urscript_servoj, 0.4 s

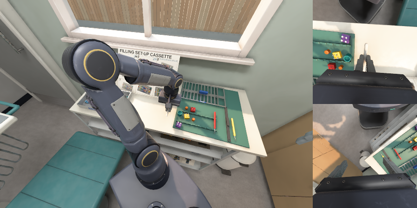R joints -16 13 10 77 -20 100 25, 413 -167 309, 0 0 -100, 0 100 0, 110. L joints -1 -3 -13 123 -24 58 36, 309 312 91, 0 -1 -100, -58 81 -1, 9. Torso joints 414. Base. Head 52 52. Camera 19 59 621, 39 49 -78, 78 -62 0
servoj([-0.2783, 0.2227, 0.1831, 1.3362, -0.3562, 1.7383, 0.4278]) # right
rq_move(0) # right
servoj([-0.0205, -0.0493, -0.2279, 2.1490, -0.4135, 1.0048, 0.6288]) # left
rq_move(235) # left
set_torso([0.414])
set_base([0.000, 0.000, 0.0000])
set_head([0.8993, 0.9011])

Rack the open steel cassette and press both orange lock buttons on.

servoj([-0.2785, 0.2236, 0.1830, 1.3359, -0.3572, 1.7377, 0.4281]) # right
servoj([0.1523, -0.2133, -0.4616, 2.1507, -0.4524, 1.0168, 0.2223]) # left
rq_move(241) # left
set_base([0.000, 0.000, 0.0001])
